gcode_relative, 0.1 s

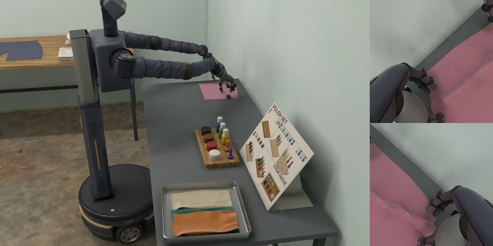R 722 18 47, 1 0 -100, 100 -6 1, 44, tips 15 17 124, 24 76 126, 6 76 125, -10 40 66, -22 39 60. L 749 212 42, 2 0 -100, -95 31 -2, 40, tips 15 -20 124, 24 -74 125, 6 -74 125, -10 -40 66, -21 -39 60. Base. Camera -191 -1947 1070, 27 82 -50, 95 -31 -1

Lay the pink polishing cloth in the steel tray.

T1 G91 G1 X0.9 Y-0.3 Z-6.0 A0.0 B0.0 C0.0 S43.7
T2 G91 G1 X1.2 Y-0.1 Z-5.4 A0.0 B0.0 C0.0 S39.9
